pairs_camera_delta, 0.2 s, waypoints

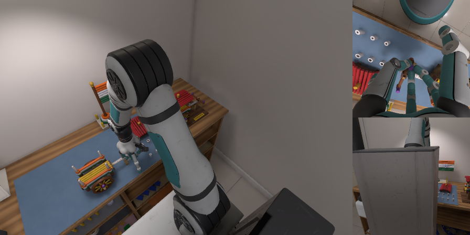R -214 192 857, 4 69 72, -98 15 -9, 10, tips 0 -11 147, 89 -29 145, 7 11 146, -9 12 146, -90 -29 145. Base. Camera 887, 0 -67 -74

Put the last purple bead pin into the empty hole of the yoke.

position x=+0 y=+1 z=+1 rotation rx=-0.8 ry=+0.0 rz=+0.0 grip=+6 thumb thumb_x=+0 thumb_y=-4 thumb_z=+0 index index_x=+2 index_y=-1 index_z=-1 middle middle_x=+2 middle_y=+4 middle_z=+0 ring ring_x=-2 ring_y=+3 ring_z=+0 little little_x=-2 little_y=+0 little_z=-1 | base forward=+0 left=+0 turn_left=+0.0
